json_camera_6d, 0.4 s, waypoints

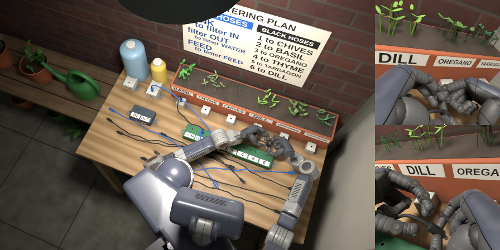R 365 98 1571, -73 9 68, 27 -87 41, 1, tips 17 35 106, 18 57 108, 6 45 63, -10 43 56, -22 42 51. L 347 76 1540, 76 55 35, -41 82 -41, 20, tips 15 -30 124, 24 -66 125, 6 -65 125, -10 -40 65, -21 -39 59. Base. Camera 2372, -2 -42 -91
{"right": {"position": [0.365, 0.098, 1.571], "rotation": [-0.633, -0.479, -0.608, 0.269, -0.873, 0.408], "gripper": 0.001, "thumb": [0.017, 0.035, 0.106], "index": [0.018, 0.057, 0.108], "middle": [0.006, 0.045, 0.063], "ring": [-0.010, 0.043, 0.056], "little": [-0.022, 0.042, 0.051]}, "left": {"position": [0.347, 0.076, 1.540], "rotation": [0.506, -0.169, -0.846, -0.406, 0.818, -0.406], "gripper": 0.020, "thumb": [0.015, -0.030, 0.124], "index": [0.024, -0.066, 0.125], "middle": [0.006, -0.065, 0.125], "ring": [-0.010, -0.040, 0.065], "little": [-0.021, -0.039, 0.059]}, "base": [0.000, 0.000, 0.000]}

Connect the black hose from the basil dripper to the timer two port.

{"right": {"position": [0.365, 0.098, 1.571], "rotation": [-0.633, -0.479, -0.609, 0.269, -0.873, 0.407], "gripper": 0.000, "thumb": [0.018, 0.041, 0.103], "index": [0.019, 0.050, 0.104], "middle": [0.006, 0.045, 0.063], "ring": [-0.010, 0.043, 0.056], "little": [-0.022, 0.041, 0.051]}, "left": {"position": [0.352, 0.083, 1.549], "rotation": [0.533, -0.138, -0.835, -0.402, 0.827, -0.394], "gripper": 0.022, "thumb": [0.015, -0.028, 0.125], "index": [0.024, -0.065, 0.126], "middle": [0.006, -0.065, 0.125], "ring": [-0.010, -0.040, 0.065], "little": [-0.021, -0.039, 0.059]}, "base": [0.000, 0.000, 0.000]}
